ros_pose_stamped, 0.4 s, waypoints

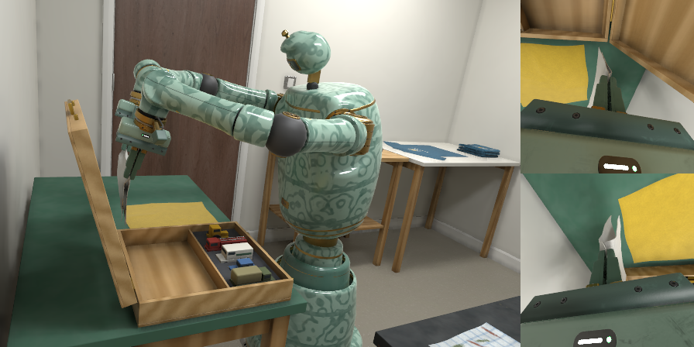R 676 3 194, 27 17 -95, -96 1 -28, 2. L 676 218 182, 27 -14 -95, 96 0 27, 2. Base. Camera 723 1158 464, -36 -90 -26, -93 33 12
right_pose: {position: {x: 0.6762, y: 0.0035, z: 0.1937}, orientation: {x: -0.703, y: 0.693, z: -0.039, w: 0.158}}
right_gripper: {position: 0.0023}
left_pose: {position: {x: 0.6755, y: 0.2185, z: 0.1818}, orientation: {x: 0.705, y: 0.693, z: 0.046, w: 0.148}}
left_gripper: {position: 0.0024}
base: {forward: 0.0000, left: 0.0000, turn_left: 0.000}

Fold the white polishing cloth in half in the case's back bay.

right_pose: {position: {x: 0.6757, y: 0.0047, z: 0.1941}, orientation: {x: -0.703, y: 0.693, z: -0.041, w: 0.157}}
right_gripper: {position: 0.0035}
left_pose: {position: {x: 0.6751, y: 0.2199, z: 0.1819}, orientation: {x: 0.705, y: 0.692, z: 0.045, w: 0.149}}
left_gripper: {position: 0.0036}
base: {forward: -0.0088, left: 0.0878, turn_left: 0.052}
